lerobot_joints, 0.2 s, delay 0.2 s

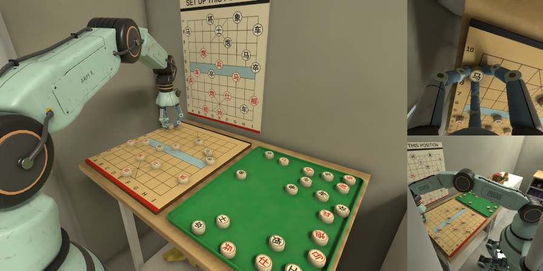R joints -21 56 48 -4 66 136, 605 246 31, -1 1 -100, -40 -91 0, 26, tips 0 -18 147, 20 12 146, -18 10 147. Torso joints 189. Base. Camera -104 -380 413, 76 49 -43, 52 -85 -4
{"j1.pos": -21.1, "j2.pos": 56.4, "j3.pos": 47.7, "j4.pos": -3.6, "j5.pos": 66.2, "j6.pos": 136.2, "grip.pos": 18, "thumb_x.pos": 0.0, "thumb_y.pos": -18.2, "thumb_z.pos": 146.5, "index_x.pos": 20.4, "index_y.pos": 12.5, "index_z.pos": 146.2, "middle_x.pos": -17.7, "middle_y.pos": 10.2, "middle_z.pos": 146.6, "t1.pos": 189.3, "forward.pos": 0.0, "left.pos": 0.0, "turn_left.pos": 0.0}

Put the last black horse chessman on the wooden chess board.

{"j1.pos": -21.1, "j2.pos": 56.3, "j3.pos": 48.0, "j4.pos": -3.6, "j5.pos": 66.0, "j6.pos": 136.1, "grip.pos": 26, "thumb_x.pos": 0.0, "thumb_y.pos": -27.5, "thumb_z.pos": 146.2, "index_x.pos": 28.0, "index_y.pos": 16.3, "index_z.pos": 145.9, "middle_x.pos": -24.9, "middle_y.pos": 14.3, "middle_z.pos": 146.3, "t1.pos": 189.2, "forward.pos": 0.0, "left.pos": 0.0, "turn_left.pos": 0.0}
